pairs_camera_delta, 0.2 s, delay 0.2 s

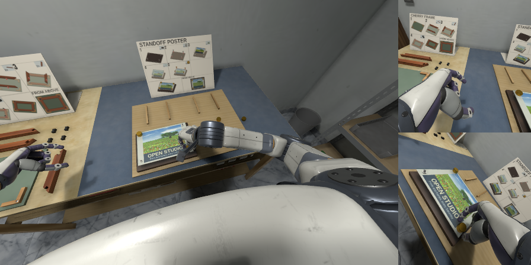R -46 61 580, 1 56 83, -68 -61 41, 9, tips -1 29 124, 30 62 125, 7 45 69, -10 42 62, -21 41 56. L -485 85 467, 48 8 87, 66 63 -42, 38, tips 11 -9 124, 21 -88 125, 5 -36 72, -9 -34 63, -20 -35 59. Base. Head -15 56. Camera 584, 0 -56 -83

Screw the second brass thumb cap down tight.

R: position x=+0 y=+0 z=+0 grip=-9 thumb thumb_x=+10 thumb_y=+10 thumb_z=-1 index index_x=-6 index_y=-11 index_z=-2 middle middle_x=+0 middle_y=+0 middle_z=+0 ring ring_x=+0 ring_y=+0 ring_z=+0 little little_x=+0 little_y=+0 little_z=+0 | L: grip=-1 thumb thumb_x=+0 thumb_y=+0 thumb_z=+0 index index_x=+0 index_y=+1 index_z=+0 middle middle_x=+0 middle_y=+0 middle_z=+0 ring ring_x=+0 ring_y=+1 ring_z=+1 little little_x=+1 little_y=+0 little_z=+0 | base forward=+0 left=+0 turn_left=+0.0
